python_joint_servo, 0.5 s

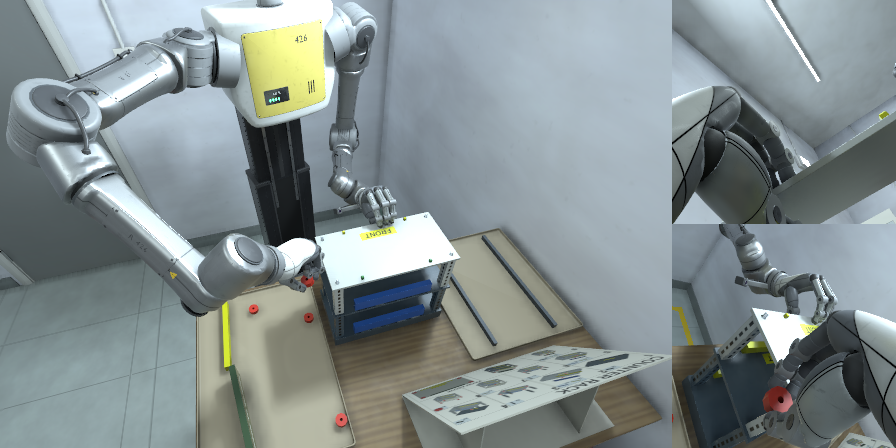R joints 86 62 -115 84 -16 56 56, 590 -203 279, 6 19 -98, -44 89 15, 18, tips 16 32 134, 26 67 135, 7 67 135, -11 47 60. L joints -12 1 -36 113 29 25 -41, 536 32 271, 97 -24 -9, -9 2 -100, 25, tips 11 -2 133, 22 -42 120, 5 -43 116, -11 -42 114. Torso joints 932. Base. Camera 1000 -354 871, -62 34 -71, 50 87 -2
right.servo_j([1.495, 1.089, -2.007, 1.462, -0.278, 0.986, 0.982])
right.gripper.move(0.018)
right.move_thumb(0.016, 0.032, 0.134)
right.move_index(0.026, 0.067, 0.135)
right.move_middle(0.007, 0.067, 0.135)
right.move_ring(-0.011, 0.047, 0.060)
left.servo_j([-0.214, 0.021, -0.620, 1.966, 0.508, 0.431, -0.715])
left.gripper.move(0.025)
left.move_thumb(0.011, -0.002, 0.133)
left.move_index(0.022, -0.042, 0.120)
left.move_middle(0.005, -0.043, 0.116)
left.move_ring(-0.011, -0.042, 0.114)
torso.move(0.932)
base.move(0.000, 0.000, 0.000)

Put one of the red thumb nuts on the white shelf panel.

right.servo_j([1.629, 0.841, -2.062, 1.241, -0.373, 1.240, 0.998])
right.gripper.move(0.004)
right.move_thumb(0.015, 0.048, 0.129)
right.move_index(0.024, 0.058, 0.133)
right.move_middle(0.007, 0.059, 0.132)
left.servo_j([-0.212, 0.020, -0.621, 1.961, 0.510, 0.434, -0.714])
left.gripper.move(0.024)
left.move_thumb(0.010, -0.001, 0.134)
left.move_index(0.021, -0.042, 0.120)
left.move_ring(-0.011, -0.038, 0.114)
